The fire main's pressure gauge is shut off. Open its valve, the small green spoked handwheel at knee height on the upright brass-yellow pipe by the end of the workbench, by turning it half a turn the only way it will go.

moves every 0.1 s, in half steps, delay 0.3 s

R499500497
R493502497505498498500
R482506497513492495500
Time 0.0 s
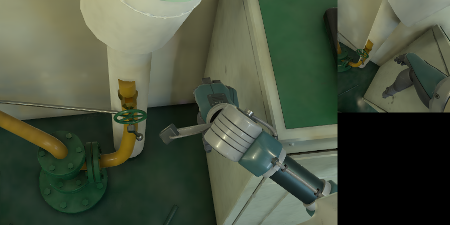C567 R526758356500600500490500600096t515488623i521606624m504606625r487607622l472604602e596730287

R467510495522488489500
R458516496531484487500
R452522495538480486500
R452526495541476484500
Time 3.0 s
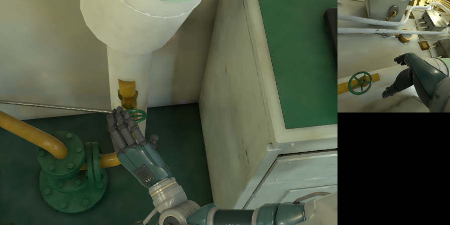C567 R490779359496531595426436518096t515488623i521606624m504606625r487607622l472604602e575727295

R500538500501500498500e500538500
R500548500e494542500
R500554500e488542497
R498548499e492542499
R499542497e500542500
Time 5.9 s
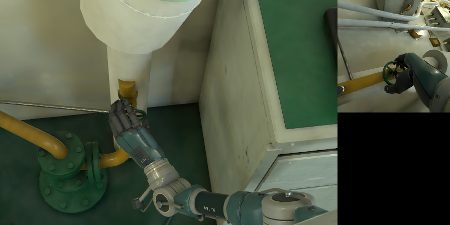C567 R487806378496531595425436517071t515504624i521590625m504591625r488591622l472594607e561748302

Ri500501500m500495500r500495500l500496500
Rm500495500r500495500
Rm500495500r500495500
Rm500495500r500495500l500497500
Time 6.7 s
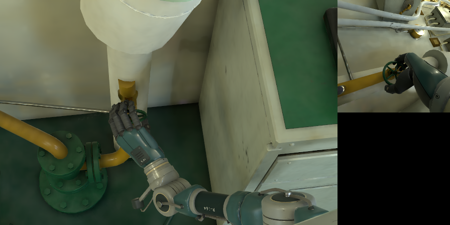C567 R487806378496531595425436518064t515504624i521589625m504579625r488578622l473578609e561748302

R501500498502502490500t501520499i500490500m500497499
R501500498506502481500t501531497i500485500m500495499
R499500497508504469500t501531496i499485500m500493499
R499500497513504458500t500532495i499483499m500490498r500499500l500498500
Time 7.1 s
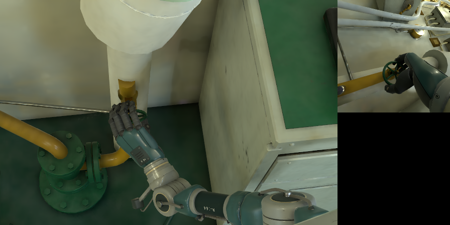C567 R487806378497531595424438518060t516507624i521587625m504577625r488577622l473579610e561748302

R499500497516504446500t500531495m501490498r500498500l500497500
R501498498519504439500m501490498
R501498498520502437500
R501498498520500435500
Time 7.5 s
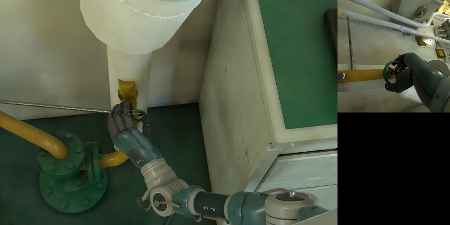C567 R488807379508522597409462516056t517510624i521585625m503576625r488577622l473578609e563749302

R501498498518500434500
R502498496518498434500
R502498496518496434500
R501498498518494434500t498530495i499487500
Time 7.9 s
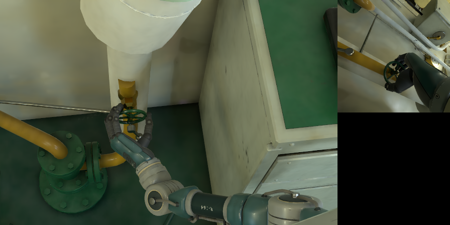C567 R488806379516503599401505516055t517510624i521584625m504576625r488576622l473577609e564750301

R501496498518494434500r500496499e501496509
R502496496517492433500
R502496496516492435500
R502496496514490434500t497529494
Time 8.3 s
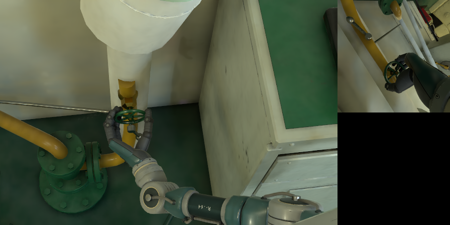C567 R488805379511484598414548518055t517510625i522584625m504576625r488576622l473577609e563750300

R500496496512490434500
R500496496510490433500e504494512
R498496495510488435500
R498496495508488434500e502492516
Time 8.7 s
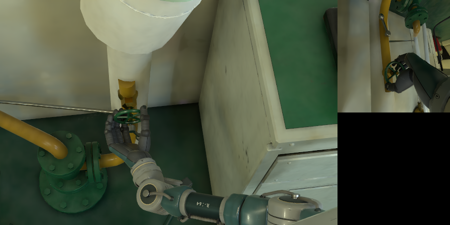C567 R489805379496472596445581521054t516510624i522583625m504576625r487576621l473577609e563750300

R498496495506490433500
R498496495506490433500
R496498494504490432500
R496498494502490432500
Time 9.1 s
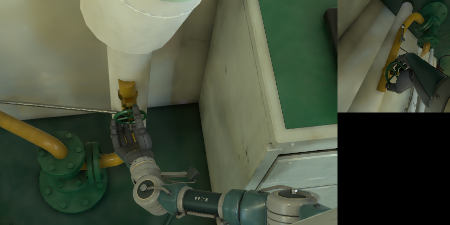C567 R488804379476473593488596525053t515510624i522582625m504576625r487576621l473577609e563748303

R496498494502490432500
R496498494501492434500
R497500492498496441500t499529495i499492499
R497500492498498452500
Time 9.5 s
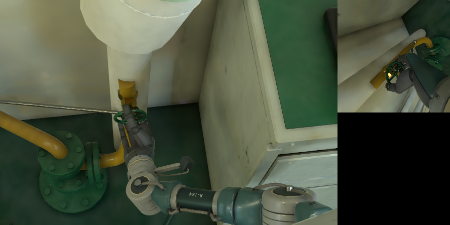C567 R487803379459485590533590530052t515510624i522580625m504575625r487577622l473577609e560747304

R499502493497498464500
R499502493497500477500
R501502492497500486500
R501502492497502492500t494529495r501495499
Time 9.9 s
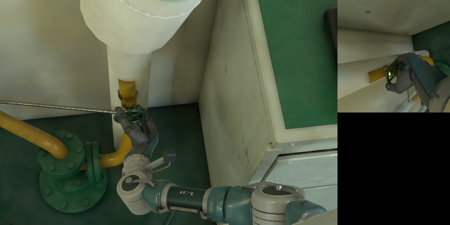C567 R486804379453499588560572533051t517511624i521579625m504575624r487577622l473577609e555745304

hold
Rt491528495i499493500
Rt496521497i499495500m501493499r501496499
R504502491t497507500i500498500m501498500r500499500
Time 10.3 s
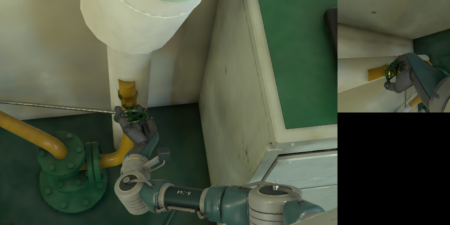C567 R486804379453501588564570533051t520511624i521579625m503575624r487576622l473577609e554744304

Rt500499500i501500500m500501500r500501500l500501500
R505504489t500499500i500501500m500501500r500501500l500502500
R506504490t500499500i500502500m500501500r500502500l500503500
R506504492t499500500i499502500m500502500r500502500l500503500
